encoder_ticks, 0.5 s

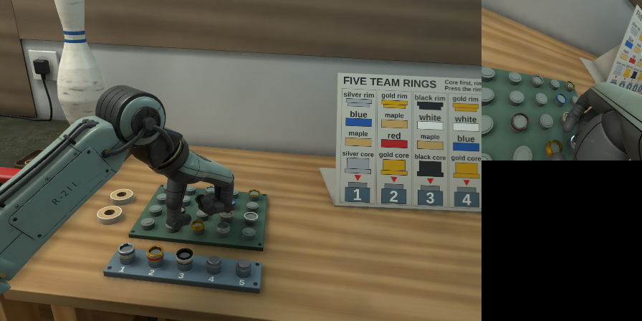R joints 47 4 117 -2 -84 2, 433 -363 38, 0 0 -100, 64 -77 0, 20, tips 23 29 129, 23 83 131, 8 52 90, -13 48 80. Torso joints 661. Camera -110 -392 414, 90 -7 -42, -6 -100 4
2587,2099,3375,2030,1092,2074,20,23,29,129,23,83,131,8,52,90,-13,48,80,661

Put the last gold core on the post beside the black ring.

2589,2090,3361,2032,1117,2073,20,23,29,129,23,84,130,8,53,90,-13,48,79,661
